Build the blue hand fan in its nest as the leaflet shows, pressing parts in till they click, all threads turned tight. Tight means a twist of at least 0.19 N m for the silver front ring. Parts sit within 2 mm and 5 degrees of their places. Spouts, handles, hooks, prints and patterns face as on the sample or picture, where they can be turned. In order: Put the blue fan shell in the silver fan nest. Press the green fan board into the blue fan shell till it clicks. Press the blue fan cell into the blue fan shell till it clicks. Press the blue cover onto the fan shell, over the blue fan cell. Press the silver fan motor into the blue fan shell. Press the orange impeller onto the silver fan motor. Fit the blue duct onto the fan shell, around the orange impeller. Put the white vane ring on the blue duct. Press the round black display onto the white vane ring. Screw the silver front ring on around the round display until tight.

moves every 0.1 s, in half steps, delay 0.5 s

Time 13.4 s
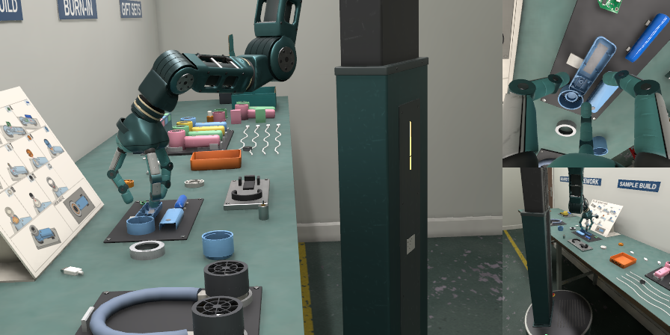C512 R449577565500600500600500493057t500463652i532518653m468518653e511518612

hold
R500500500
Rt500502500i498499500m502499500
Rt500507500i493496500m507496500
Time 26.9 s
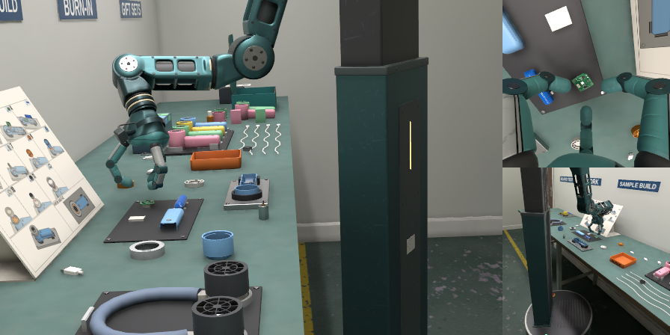C512 R442580593494600498445499583046t500468636i527515637m473516636e500517623

hold
R499514498
R500530497t500502500i497498499m502499500
R500532497t500508500i492496499m507496500
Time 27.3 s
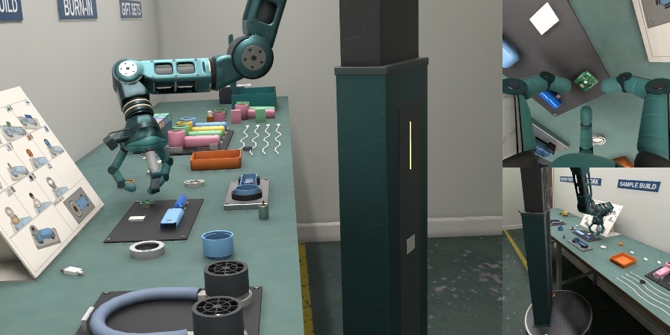C512 R443582594500600500458500591046t500468636i527515637m473516636e500517623

R500526500t500511500i489494500m510494500
R500514500t500512500i490494500m510494500
R500506500t500509500i496498500m504498500
Rt500496500i496498501m499500500
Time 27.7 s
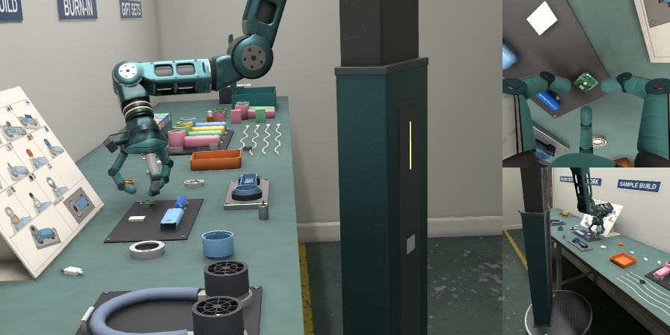C512 R443585594500600500457500590046t500468636i526515637m473515636e499517623

Rt500497499i500500499m502499498
Rt500498498i498499498m504497497
hold
Rt500503499i497498500m505497498
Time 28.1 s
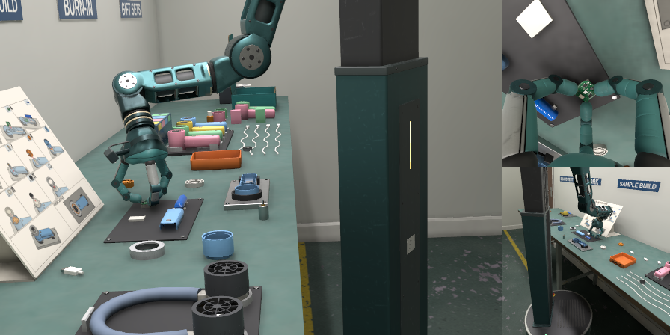C512 R443588594500600500457500590025t500479637i517510636m481511637e499516623

R500494500500498500500
R503480500498494501500m503498499
R508472501498484507500t500503499i498499499m503498499
R517472502496470514500i498499499
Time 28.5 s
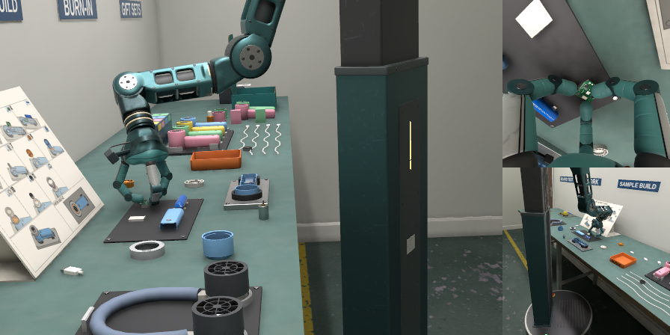C512 R443588594500600500457500590022t500478635i514508634m484509635e499517623

R525478503495456519500t500501502i502501503m498501503
R528480503496446524500t500499501i502501502m498501502
R531484503499442527500t500501500i499500500m501499500
R533486502502440527500t500501501i501501501m499500501
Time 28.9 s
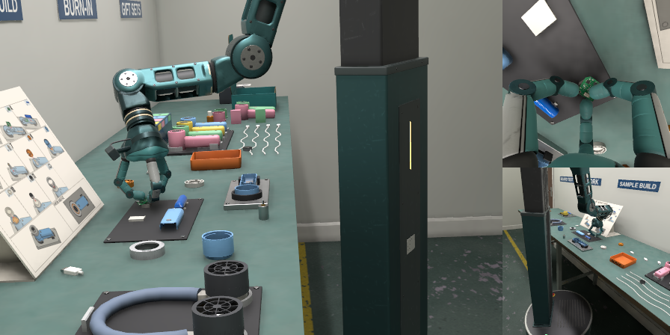C512 R443585594498600499453499588015t500480635i512507634m487507634e501517623

R533490502504440527500t500503499i498499499m502499499
R531490503506442529500t500502501i502501501m498501501
R531492503510442528500i502501501
R531494503514440527500m498501501
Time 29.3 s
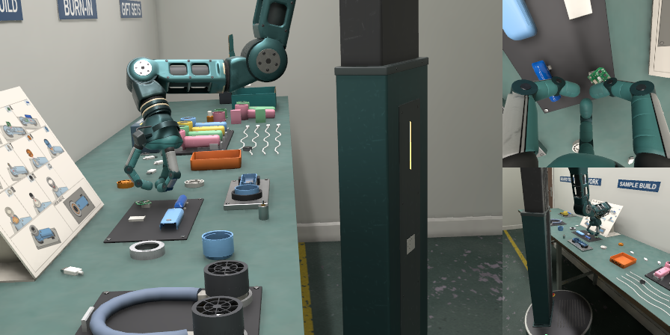C512 R449580594482598493425491566016t500481636i512507636m487508635e510520624

R529494504517440527500
R528494506519442523500
R528496506522442521500
R528496506525442518500
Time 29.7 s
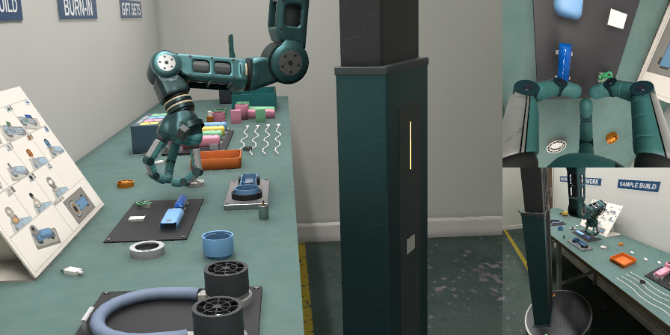C512 R455578595467593486408472528014t500484636i513507636m487508635e521521627

R528496506525442515500
R526498507527440514500
R526498507527440511500
R525498505529442510500
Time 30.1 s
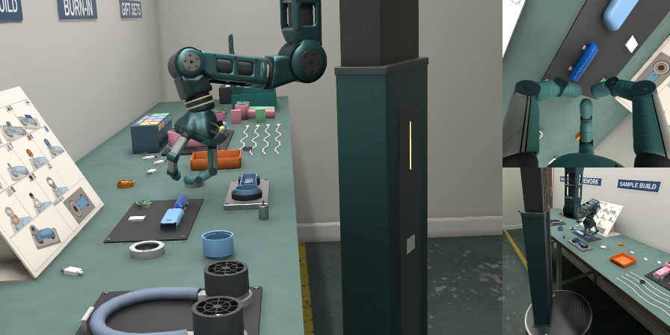C512 R461577596458589482412455483016t500484636i514508636m486508636e530521630

R525498505529442507500
R525498505531440506500
R525498505532442505500
R525498505531442503500
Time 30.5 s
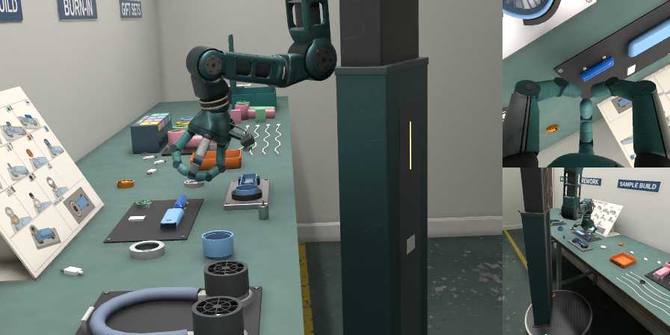C512 R466576597456588480431453445016t500484636i514508636m486508636e534521633

R524498504528440503500
R525500505527440501500
R525500505527440498500
R525500505527438498500
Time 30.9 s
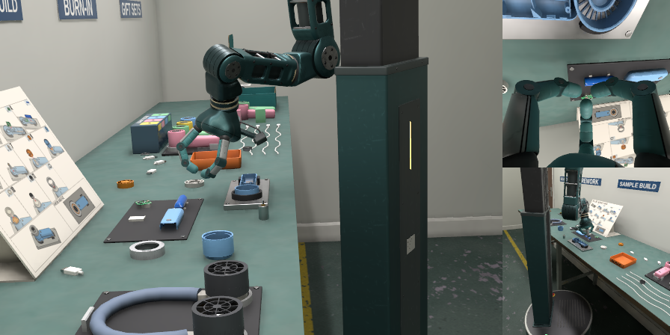C512 R472576598461590482469469410016t500484636i514508636m486508636e537520638

R524500504524438498500
R522500505523438497500
R524502507522438495500
R524502507522438495500
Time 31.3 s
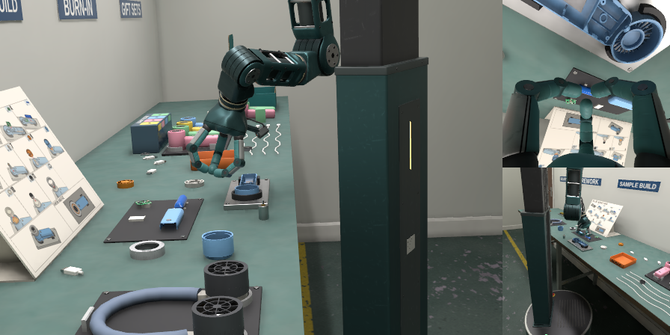C512 R477576599467593485511488401016t500484636i514508636m486508636e538519643

R525502505519438495500
R524502504518436493500
R522502505516436492500
R522502505516436492500
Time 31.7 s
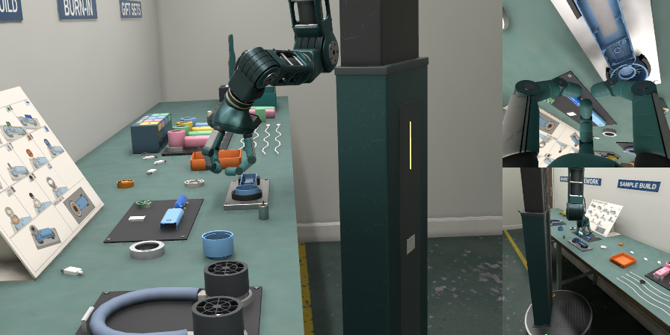C512 R482576600476596489554504416016t500484636i514508636m486508636e538518650

R524504507514436491500
R525504505512434490500
R522506505510438490500
R519506505508444488500
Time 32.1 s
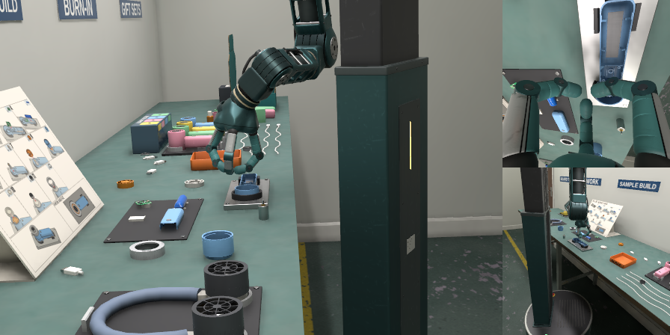C512 R487576602485599493586510450016t500484636i514508636m486508636e539515656

R517508504505454491500
R513510503502466493500
R507508502502480496500
R503504500502492499500
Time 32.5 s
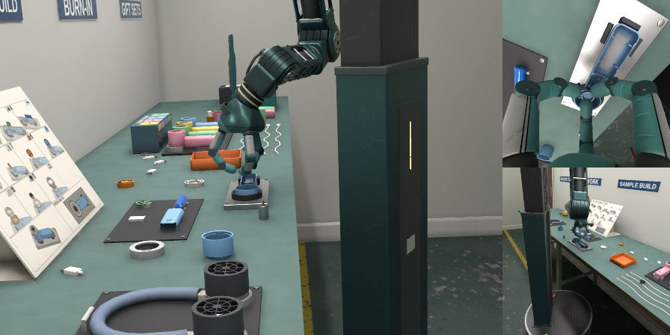C512 R493577603494600498600506494016t500484636i514508636m486508636e543513662

hold
hold
hold
R497494500498510501500t500495500i505503500m496502500
